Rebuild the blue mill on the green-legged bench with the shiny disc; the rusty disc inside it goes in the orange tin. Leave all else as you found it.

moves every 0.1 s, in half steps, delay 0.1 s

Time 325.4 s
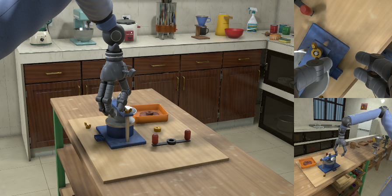C517 R473614570501600499442500418037t500471676i515530678m485530678e459495466

R532500530500492500500
R541498513500492500500t500497501
R541498493500492500500t500496501
R534498476500494498500t500496501
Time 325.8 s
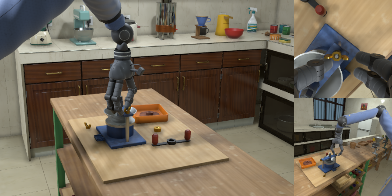C517 R480614574500600499447499415038t500470676i515530678m485530678e460495471

R524498466500494498500
R509496461500492498500t500499500
R491498459500492498500e491500459
R472498468500494500500e490496467
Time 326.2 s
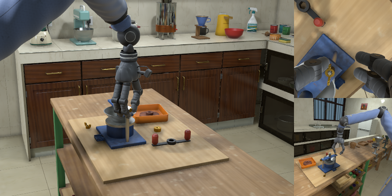C517 R484614566501600499452500412043t500465677i515530678m485530678e460496465

R459496481500494500500t500503499
R456496499500492500500t500504499
R455498519498490500500t500504499
R467498536498492500500
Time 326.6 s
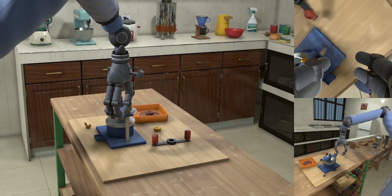C517 R476614564501600499457500410039t500468676i515530678m485530678e457494460

R485498547500492502500t500501500
R507500545500492502500t500499501
R526500534500492500500t500498501e506502534
R537498521500492500500t500496501
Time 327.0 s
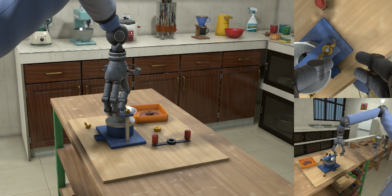C517 R477615573501600499462499407037t500471676i515530678m485530678e458494469

R542496503500492500500t500496501
R532496494t500496501
R514498495500498498500
hold
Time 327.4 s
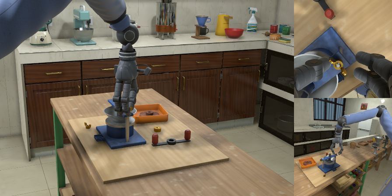C517 R484614573500600499466499406041t500467677i515530678m485530678e459494470

hold
R498498504500518500500i500496500m500496500
R500498506500538500500t500501499i500488500m500488500
R500500506500562500500i500488500e514516501
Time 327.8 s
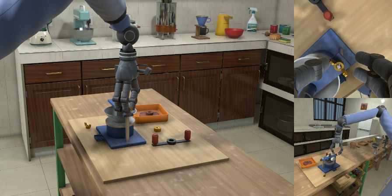C517 R484615573501600499454499411038t500466677i515527678m485527678e460496470

R498500506500586500500i500489500m500489500
R496498504500596500500t500508498i500500498m500498498e518524497
R494498502500596500500t500518495i500495496m500489495
R492498501500594500500t500526491i500488494m500482492e515524493
